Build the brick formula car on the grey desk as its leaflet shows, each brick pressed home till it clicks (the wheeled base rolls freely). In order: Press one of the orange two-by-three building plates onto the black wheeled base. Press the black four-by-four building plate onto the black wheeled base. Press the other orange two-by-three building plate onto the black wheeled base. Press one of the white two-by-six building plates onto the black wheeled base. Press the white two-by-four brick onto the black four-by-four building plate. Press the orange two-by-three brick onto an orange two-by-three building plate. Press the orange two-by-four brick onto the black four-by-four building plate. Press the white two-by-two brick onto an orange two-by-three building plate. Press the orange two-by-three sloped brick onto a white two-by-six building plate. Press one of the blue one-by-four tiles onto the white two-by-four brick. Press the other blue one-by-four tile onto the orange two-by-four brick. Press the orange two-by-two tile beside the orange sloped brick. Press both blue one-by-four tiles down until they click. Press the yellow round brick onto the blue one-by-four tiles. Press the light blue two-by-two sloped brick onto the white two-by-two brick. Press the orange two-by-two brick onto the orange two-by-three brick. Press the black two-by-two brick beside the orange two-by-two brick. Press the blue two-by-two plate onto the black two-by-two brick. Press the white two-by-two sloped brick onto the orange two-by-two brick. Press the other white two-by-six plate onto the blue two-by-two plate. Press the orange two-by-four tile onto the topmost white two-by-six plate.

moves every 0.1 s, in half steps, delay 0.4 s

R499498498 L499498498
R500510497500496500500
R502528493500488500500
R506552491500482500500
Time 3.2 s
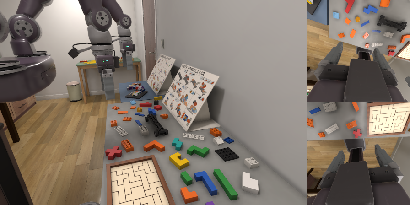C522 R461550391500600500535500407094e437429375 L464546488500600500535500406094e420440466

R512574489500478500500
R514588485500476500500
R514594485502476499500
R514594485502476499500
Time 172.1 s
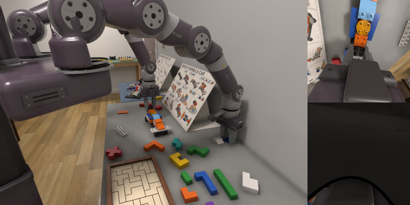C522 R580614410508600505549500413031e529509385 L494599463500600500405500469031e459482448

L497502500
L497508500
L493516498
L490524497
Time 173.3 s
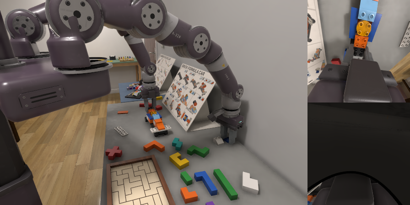C522 R580614409508600505549500413031e529510385 L494600463500600500405500469031e460484448

hold
hold
hold
L497500500500500500510
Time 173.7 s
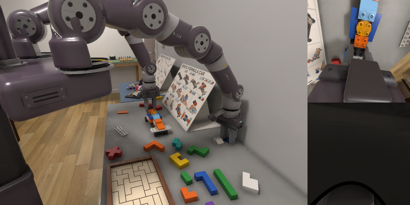C522 R580614410508600505549500413031e529509385 L494600463500600500405500469031e460484447

L497500500500500500508
hold
hold
hold
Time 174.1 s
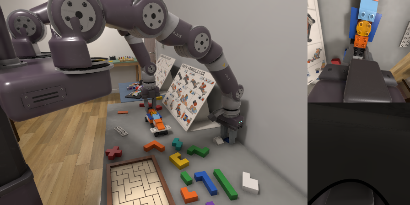C522 R580614410508600505549500413031e529509385 L494600463500600500405500469033e460484447

hold
R497478500 L497480500
R493458500 L496464505500498500500
R470444500498508501500 L489464526500488500500
R444442500497520502500 L482474546500476500500
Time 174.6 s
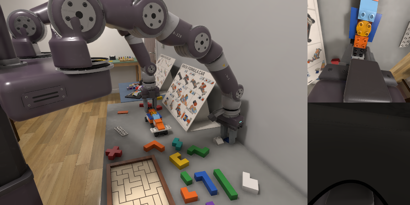C522 R580614410508600505549500413031e529509385 L494600463500600500405500469039e460484447

R418452504496532505500 L474490562500460500500
R400468508497542510500 L466506568500446500506
R394480513497548512500 L458514567500440500500
R392484517497550512500 L450516560500438500500
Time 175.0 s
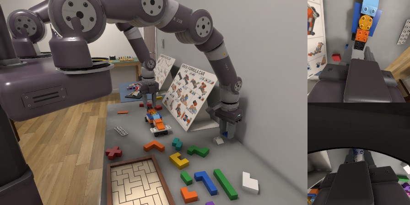C522 R577605410508600504545500411031e530499386 L493594466500600500407500463039e458479449

R394484523497548510500 L444518552500440500500
R397484530499548506500 L438518547502440499500
R401486538501548502500 L431518538503440500500
R404486545500550500500 L427518530501440502500
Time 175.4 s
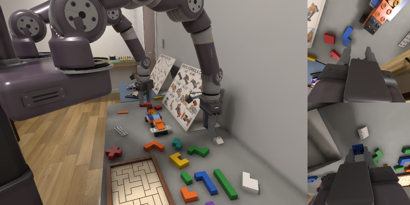C522 R553599412502600500510500401031e522481393 L484596482500600499434499425045e452481460

R409484552498550501500 L429520522500440500500
R412484559501548502500 L430524513500444500500
R417486563501548502500 L450526507501462502500
R424486568501548502500 L474526502501482502500
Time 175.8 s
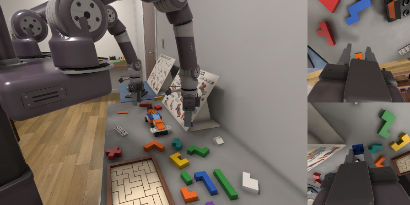C522 R532595420501600500474500404031e511474402 L470601491500600500475500403045e445482468

R428486574500548500500 L492518499
R434486578500548500500 L498506497
R440486583496550495500 L499500498
R446490584492550493500
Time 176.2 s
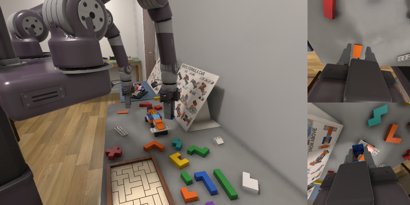C522 R513592434500600500441500419031e498471411 L459607494500600500505500400045e440485473

R451494585491548494500
R458498580492544496500
R471510555496530498500
R485518529499516498500
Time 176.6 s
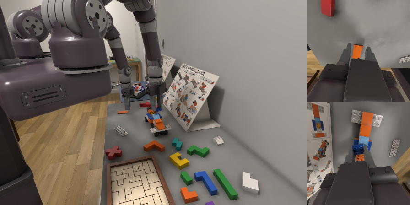C522 R500590452503600495415500447031e485473420 L458608494499600500505500400045e440486473

R494514509
R498506501
hold
hold
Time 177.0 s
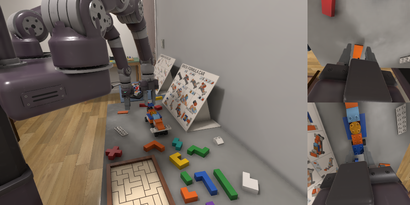C522 R494592465503599490405500469031e479483426 L458608494500600500505500400045e440486473

hold
hold
R502498496 L500498497
R504500495 L502498496
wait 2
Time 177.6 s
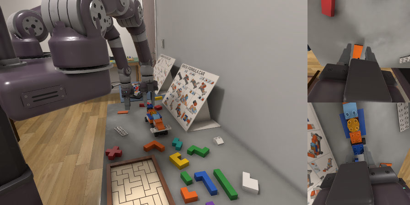C522 R493593466503599490405500469031e479484426 L458608494499600500505500400045e440486473

hold
R500500497502500499500
R500502497
hold
R500500497
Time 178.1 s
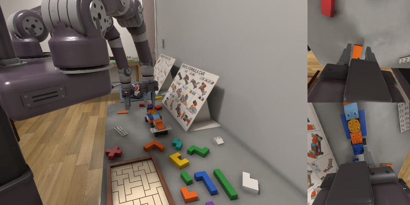C522 R494593466503599490405500469031e480484426 L459608493499600500505500400045e440486473

hold
hold
hold
hold
hold
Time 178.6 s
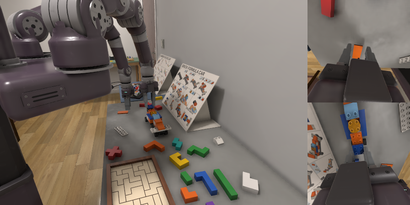C522 R494594465504600491405500469031e480484426 L459608493499600500505500400045e440486473

hold
R499498498
R497498500
R497498500503500500500
hold
R500500497
R502502499
R499502498
R498502497
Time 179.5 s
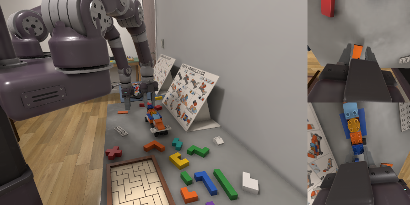C522 R494594466503600492405501469031e479484426 L459608493499600500505500400045e440486473

R498508494
R500514493
R498522491
R497530490
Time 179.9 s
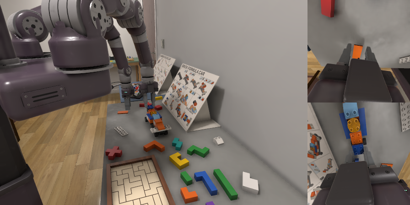C522 R494594466503600492405501469031e479485426 L459608493499600500505500400045e440486473

R497526490
R497524490
R498512494
R499500496
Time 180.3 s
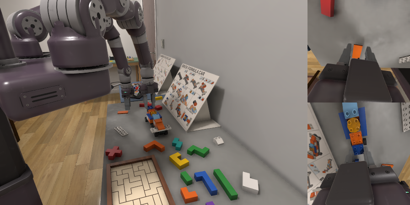C522 R494595466504600492405501469031e479486426 L459608493500600500505500400045e440486473

R500498497
hold
hold
hold
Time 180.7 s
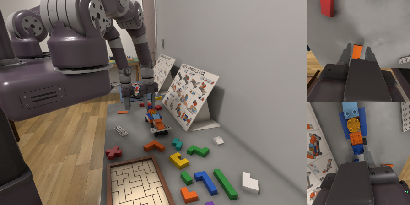C522 R494595466503600492405501469031e480486426 L459608494499600500505500400045e440487473

hold
hold
R499498498497500500510
R499498498499500498508
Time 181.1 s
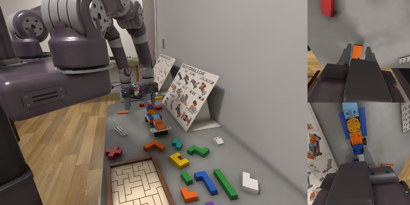C522 R494595466503600492405501469031e480486426 L459608493500600500505500400045e440486473

R499498496500500500500
hold
R500498497
hold
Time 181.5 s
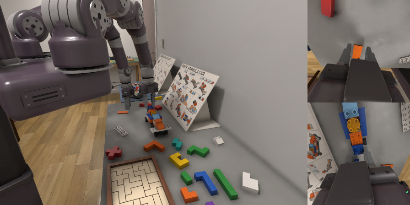C522 R494595466504600492405501469031e479486426 L459608493499600500505500400045e440486473

hold
hold
R500480493
R501464482503500500500
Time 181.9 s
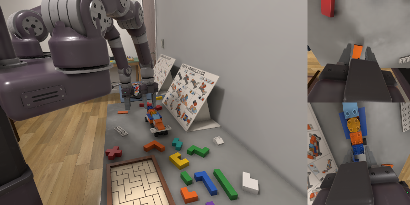C522 R494595466503600491405500469039e480486426 L459608493499600500505500400045e440486473

R504468449511500504500
R506480415515500506506
R514488396511500504500
R522494393
R530498394
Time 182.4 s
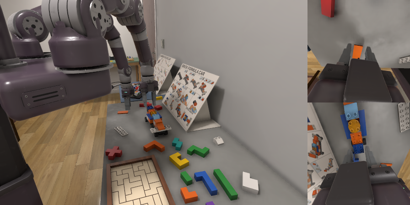C522 R494591463503600494405501469039e481477424 L459608494499600500505500400045e440486473

R537500397498498501500
R546500402
R554500406
R566500412
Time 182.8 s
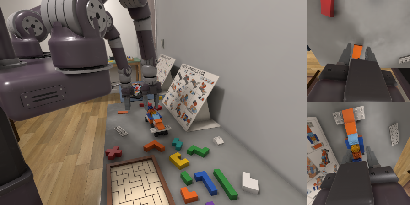C522 R498589441500600501405500469045e488467414 L459608493499600500505500400045e440486473

R578500424
R587502436
R596502447500498500500 L499498498
R601500458
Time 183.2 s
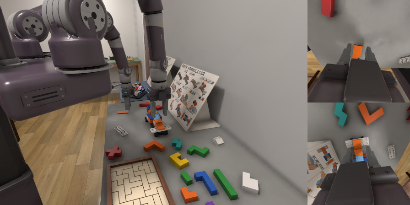C522 R509589420500600500405500468045e500464404 L459608493499600500505500400045e440486473

R605500470499498498500
R607500482
R608504491
R608514501
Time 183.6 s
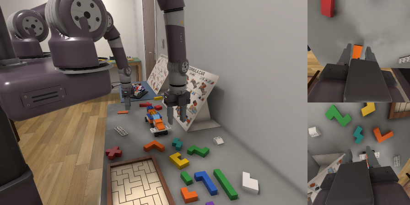C522 R529589407499600501406500467045e514466392 L459608493499600500505500400045e440486473

R605526506499498498500
R589548508
R566566508
R536562505
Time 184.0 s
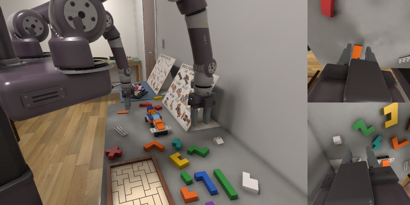C522 R552590404499600500406499467045e523474387 L459608493499600500505500400045e440486473

R512548503
R501526502
R498510501
hold
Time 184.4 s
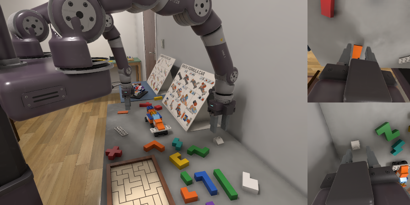C522 R569602406499600500406499466045e529493386 L459608493499600500505500400045e440486473

hold
hold
hold
hold
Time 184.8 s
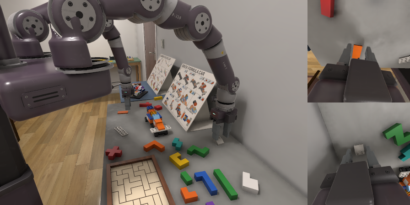C522 R570607406500600500406499466045e529497386 L459608493499600500505500400045e440486473

R496498501
hold
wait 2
R496502498
R495508496
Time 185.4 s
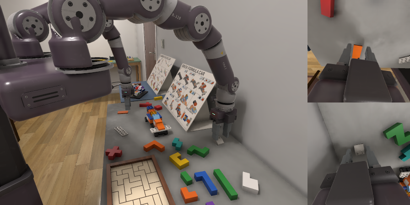C522 R570607406500600500406500466045e529497386 L459608493499600500505500400045e440486473

R495516496
R496520498
R497516500
R500512500
R500506500
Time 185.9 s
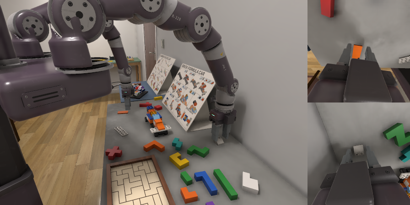C522 R569610406500600500406500466045e529499386 L459608493499600500505500400045e440486473

R496502498
R497500500
hold
hold
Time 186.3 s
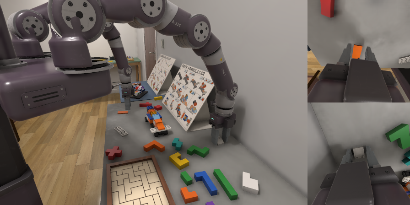C522 R570613406500600500406499466045e529503386 L459608493499600500505500400045e440486473

R499496498500500500460
R499496498500500500460
R497498500500500500469
R497498500
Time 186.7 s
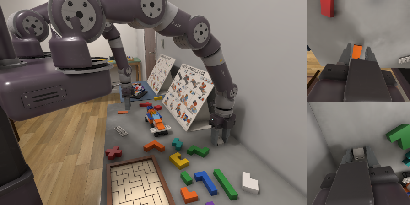C522 R569613406500600500406500466045e529503386 L459608493499600500505500400045e440486473

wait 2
R497478500
R497456500500498500500
R494438499500488500500
R490430500500476500500
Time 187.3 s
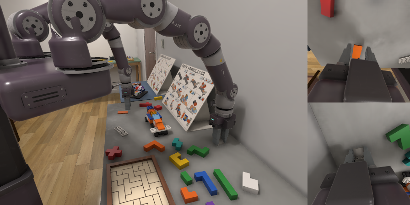C522 R570613406499600500406499466030e529503386 L459608493499600500505500400045e440486473

R482430503500458500500
R472434506500444503500
R458444511500438503500
R445456514501434502500
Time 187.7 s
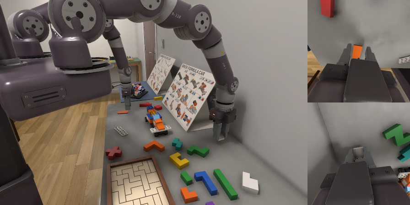C522 R569603406500600500408500460030e528490386 L459608493499600500505500400045e440486473

R437470520500434500500
R434482522498436501500
R431490525500436503500
R432496526501436502500
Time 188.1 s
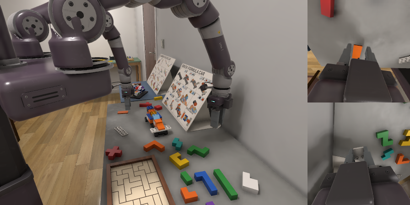C522 R564591408500600500428500430030e526479387 L459608493499600500505500400045e440486473

R435496530501436502500
R436496531501436502500
R437496533500436500500
R438496534500436500500
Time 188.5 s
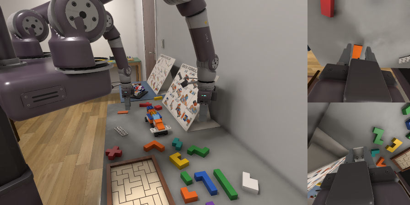C522 R548587413500600500477500403030e517470393 L459608493499600500505500400045e440486473

R438498537501436502500
R440496540501436502500
R443496541501436502500
R444496542501436502500
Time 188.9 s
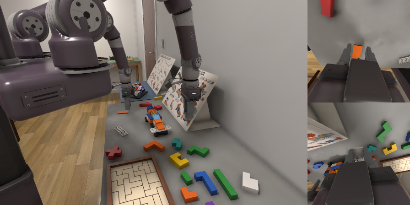C522 R534586421501600500526500403030e509467400 L459608493499600500505500400045e440486473

R445496544500438500500
R447496546500438500500
R449498549501436502500
R452498549501436502500
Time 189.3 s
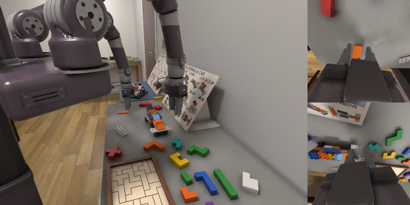C522 R521586430500600500569500427030e501466407 L459608493499600500505500400045e440486473

R453498551501436502500
R454498552501436502500
R456500554501438502500
R459506551501440502500
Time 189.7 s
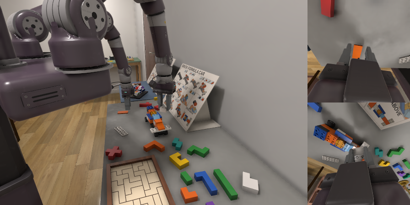C522 R510586441500600500595500468030e492467413 L459608493499600500505500400045e440486473

R472516539501458502500
R484522522500480500500
R492516509502494499500
R497506500
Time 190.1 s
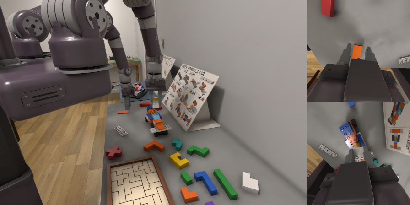C522 R501586451500600499599500511030e487469418 L459608493499600500505500400045e440486473

hold
R500498497
hold
hold
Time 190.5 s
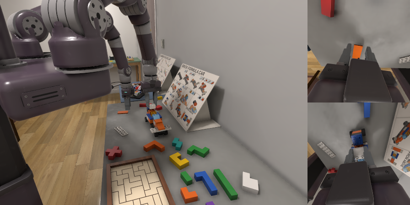C522 R496590458500600500595500531030e483475421 L459608493499600500505500400045e440486473

hold
hold
R502498496
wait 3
R499504498
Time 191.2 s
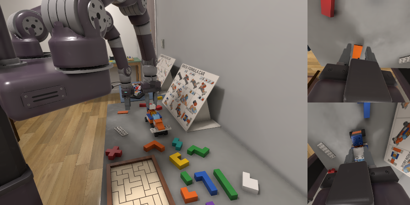C522 R496590457500600500595500531030e484475421 L459608493499600500505500400045e440486473

R498508501
R498506501
R499504498
hold
R500498497
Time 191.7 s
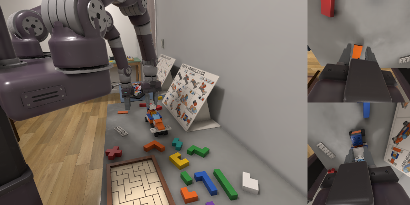C522 R497591457500600500595500531030e484475421 L459608493499600500505500400045e440486473

hold
hold
hold
hold
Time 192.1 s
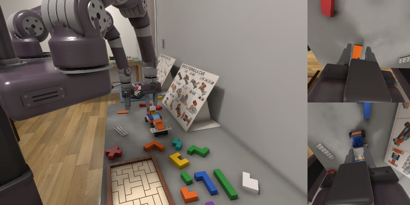C522 R497592458500600500595500531030e484476421 L459608493499600500505500400045e440486473

hold
R499500498
R497502500
R499504498
R500504497
R499504498
R498504497
R499510496
